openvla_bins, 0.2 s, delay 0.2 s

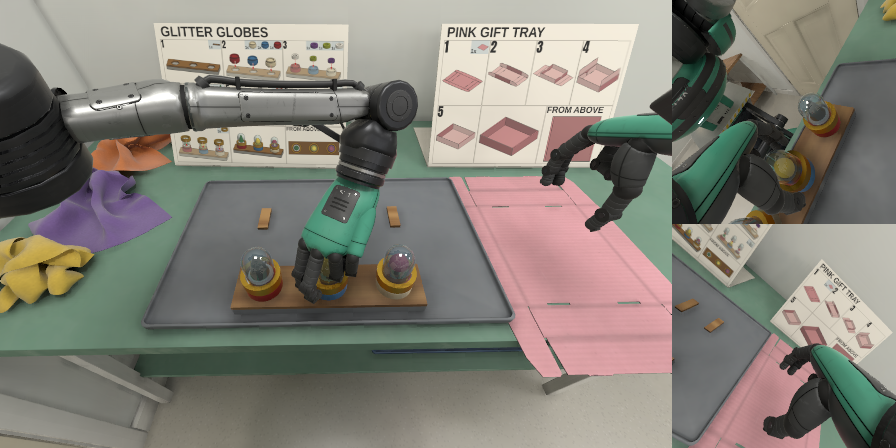R 310 -35 366, 0 68 74, -5 -74 68, 69, tips 15 5 124, 24 89 125, 6 89 126, -10 40 66, -22 40 59. L -13 61 404, 0 68 73, 51 -63 59, 69, tips 16 -4 124, 24 -89 125, 6 -88 125, -10 -41 64, -22 -39 57. Base. Head 0 35. Camera 418, 0 -68 -74

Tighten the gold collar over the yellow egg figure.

128 128 128 128 128 128 184 128 128 128 128 128 128 128 128 128 128 128 128 128 128 128 114 118 120 129 84 78 185 128 128 128 128 128 128 128 128 128 128 128 129 129 128 129 128 128 128 128 128
